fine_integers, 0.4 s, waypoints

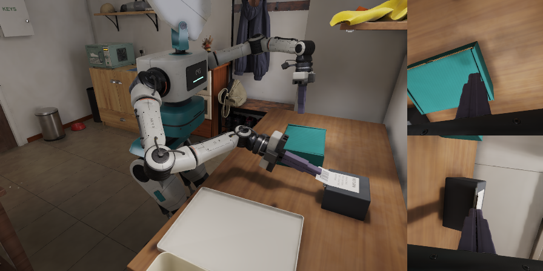R 649 -234 85, 96 -11 -26, 25 -3 97, 0. L 574 140 147, 10 -17 -98, 25 96 -14, 0. Base. Camera 582 -931 519, -37 82 -44, 92 40 -2
64869,-23430,8521,14616,12967,10019,13,57439,13981,14667,3726,29897,-2318,0,0,0,0

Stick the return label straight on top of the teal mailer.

64788,-23415,11617,14651,12983,10012,1,57443,13977,14657,3726,29899,-2314,0,-1,1,0
